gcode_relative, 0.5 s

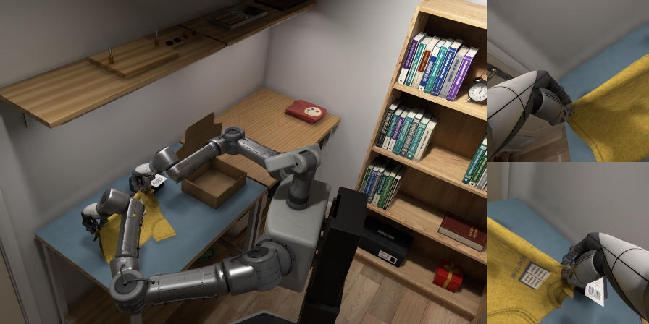R 702 -156 918, 0 0 -100, 99 -17 0, 0, tips 19 51 131, 28 63 135, 6 61 135, -11 57 131. L 745 103 919, 0 1 -100, -99 16 1, 0, tips 19 -50 131, 21 -64 136, 6 -60 135, -11 -55 131. Base. Camera -13 1072 2161, 19 -78 -60, -95 -31 10

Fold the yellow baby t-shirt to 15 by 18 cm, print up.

T1 G91 G1 X1.5 Y0.6 Z8.0
T2 G91 G1 X1.4 Y0.8 Z8.9
